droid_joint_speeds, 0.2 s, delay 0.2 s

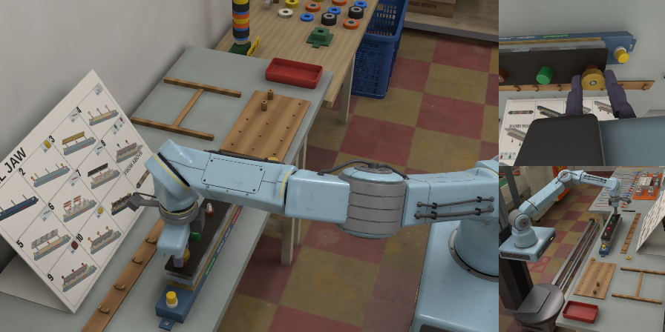R joints -56 65 -69 71 30 97 134, 621 286 112, 0 0 -100, -17 98 0, 29. Torso joints 506. Base. Camera 238 989 1003, 25 -71 -66, -94 -33 0

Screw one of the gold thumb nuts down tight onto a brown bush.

[-0.10, 0.23, -0.44, 0.05, 0.20, 0.39, 0.84, 0.76, -0.007, 0.000, 0.000, 0.00]
